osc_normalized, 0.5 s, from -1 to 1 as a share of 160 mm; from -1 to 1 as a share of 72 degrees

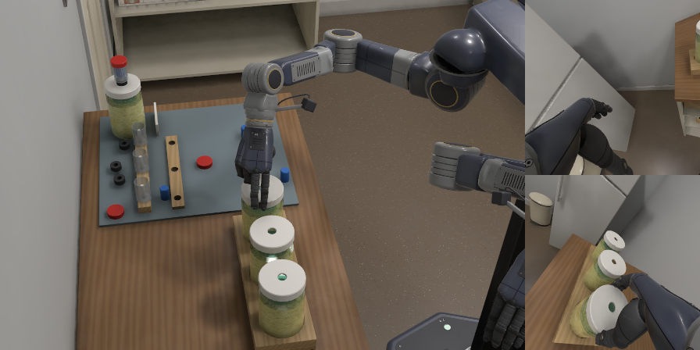R 507 -313 1030, 0 -1 -100, 64 76 -1, 83, tips 14 1 124, 24 99 125, 6 99 125, -10 43 56, -22 42 51. L 354 237 1084, 0 0 -100, -94 -34 0, 96, tips 15 12 123, 21 -106 124, 4 -106 125, -13 -107 122, -28 -104 102. Base. Camera 1147 697 2158, -39 -62 -67, -84 54 0

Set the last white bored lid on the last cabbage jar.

[0.003, 0.019, -0.001, 0.001, -0.002, -0.669, -0.44, 0.000, 0.000, 0.000, 0.000, 0.000, 0.000, 0.000, 0.000, 0.000, 0.000, 0.000, 0.000, 0.000, 0.000, 0.000, 0.000, 0.000, 0.000, 0.000, 0.000, 0.000, -1.00, 0.000, 0.000, 0.000, 0.000, 0.000, 0.000, 0.000, 0.000, 0.000, 0.000, 0.000, 0.000, 0.000, 0.000, 0.000, 0.000, 0.000, 0.000]
